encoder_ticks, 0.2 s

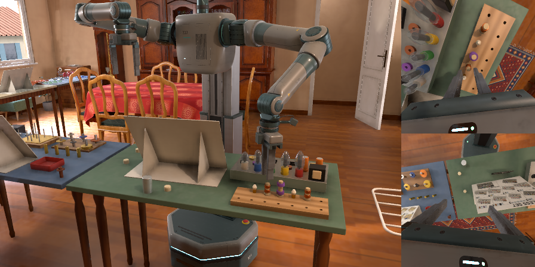R joints 106 32 -93 116 -76 89 -96, 512 -103 1235, 0 0 -100, 0 100 0, 128. L joints 80 73 -115 90 87 -56 -25, 496 584 900, -1 0 -100, 69 72 -1, 34. Torso joints 879. Base. Camera 1523 1028 1394, -78 -56 -29, -58 81 -2
3251,2408,986,3367,1183,3056,953,128,2959,2875,739,3068,3036,1416,1758,34,879,0,0,2048

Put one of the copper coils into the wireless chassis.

3251,2408,986,3366,1184,3057,952,128,2952,2873,737,3066,3029,1425,1763,34,879,0,0,2048
